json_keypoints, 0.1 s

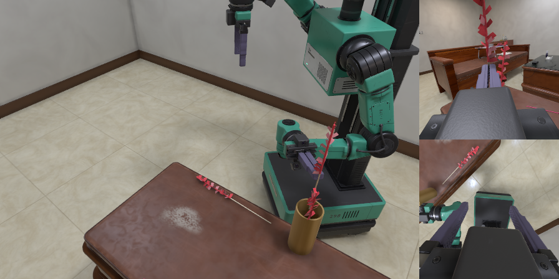R 413 74 443, 0 0 -100, 0 -100 0, 80. L 280 441 281, 0 99 16, 100 0 0, 2. Camera 576 932 812, -5 -78 -62, -100 9 -3
{"right": {"points": [413.5, 74.3, 563.1, 413.2, 124.1, 443.0, 413.3, 24.1, 443.2]}, "left": {"points": [280.5, 322.5, 262.1, 291.4, 441.0, 281.1, 269.5, 441.0, 281.1]}}

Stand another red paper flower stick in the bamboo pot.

{"right": {"points": [413.4, 74.1, 563.1, 413.2, 124.0, 443.1, 413.3, 24.0, 443.1]}, "left": {"points": [280.2, 324.0, 225.9, 290.0, 443.3, 238.7, 270.0, 443.3, 238.7]}}
